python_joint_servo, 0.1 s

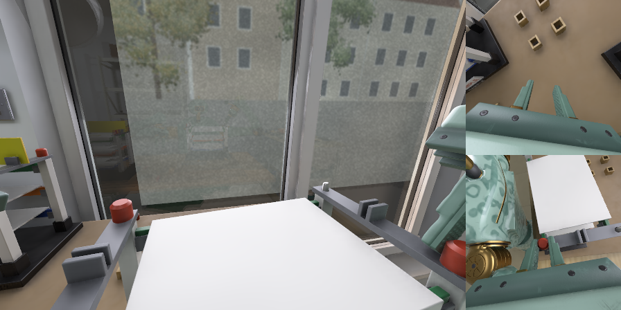R joints 108 55 -22 121 -89 137 127, 322 -214 276, -5 58 -81, 100 8 0, 20. L joints 119 68 -68 136 136 -125 65, 462 273 130, 42 0 -91, -65 -70 -30, 40. Torso joints 153. Base. Head -10 15. Camera 249 -17 381, 95 -17 -26, -18 -98 0
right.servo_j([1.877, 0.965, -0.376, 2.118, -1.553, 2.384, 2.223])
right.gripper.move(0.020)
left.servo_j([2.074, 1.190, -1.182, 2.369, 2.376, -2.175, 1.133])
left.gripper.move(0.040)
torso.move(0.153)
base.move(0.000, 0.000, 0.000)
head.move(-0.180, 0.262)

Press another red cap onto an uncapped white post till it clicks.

right.servo_j([1.886, 0.964, -0.384, 2.115, -1.557, 2.392, 2.220])
right.gripper.move(0.000)
left.servo_j([2.066, 1.186, -1.180, 2.360, 2.367, -2.170, 1.125])
head.move(-0.183, 0.262)
